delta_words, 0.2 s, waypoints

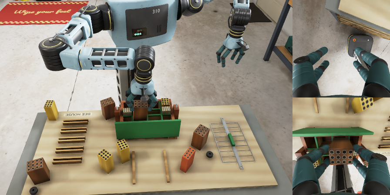R -19 646 670, -7 100 7, -100 -7 -7, 50, tips 19 -33 131, 19 33 131, -19 33 131, -19 -33 131. L 396 643 971, 0 100 0, -93 0 -36, 59, tips 19 38 131, 19 -38 131, -19 -38 131, -19 38 131. Base. Camera 1681, 0 67 74, 100 0 0

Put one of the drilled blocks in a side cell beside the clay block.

R right 1 down 6 tipaway 0 close 15t500504499i500492499m500493499r500507499 L right 0 tipaway 0 open 1t500500500i500499500m500499500r500500500 B500500500
